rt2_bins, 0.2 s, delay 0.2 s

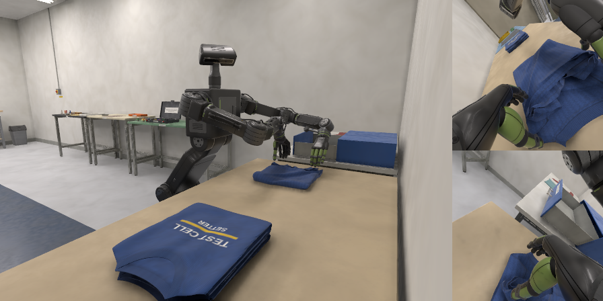R 295 229 865, -1 -7 -100, 0 100 -7, 87, tips 15 -4 125, 21 100 126, 4 96 126, -13 96 123, -29 99 105. L 498 239 858, -1 -8 -100, 0 100 -8, 84, tips 15 2 125, 21 -97 125, 4 -97 125, -13 -96 122, -29 -97 106. Base. Camera 812 -1123 1202, -53 82 -21, 84 54 0

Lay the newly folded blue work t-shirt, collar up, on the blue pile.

0 128 126 127 129 129 128 0 128 128 128 128 128 128 128 128 128 128 128 128 128 128 128 127 127 128 131 129 128 17 128 128 128 128 128 128 128 128 128 128 128 128 129 129 129 128 128 128
